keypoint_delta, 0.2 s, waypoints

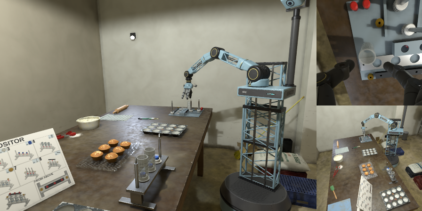R 357 408 2455, 0 100 -1, -51 -1 -86, 65, tips 0 -45 176, 30 125 156, 0 43 178, -30 123 159. Base. Camera 566, -1 20 98, 100 3 0

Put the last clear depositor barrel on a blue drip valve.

R505515505502500505498501497t500499500i500501500m500501500r500503498 B500500500
